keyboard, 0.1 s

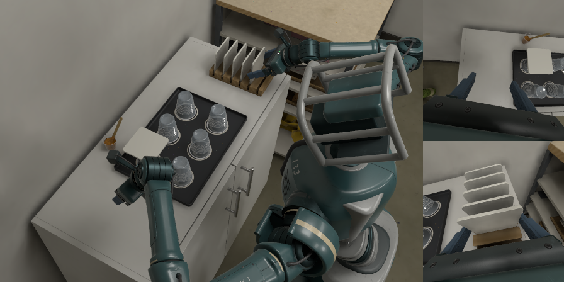R 193 1126 1170, -66 65 36, 47 -1 88, 101. L -174 1011 604, -39 87 31, 62 0 78, 76. Base. Camera 2002, 2 80 60, 100 -3 0

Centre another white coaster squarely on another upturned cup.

R> a1 r19 k1 e1 l1 x10
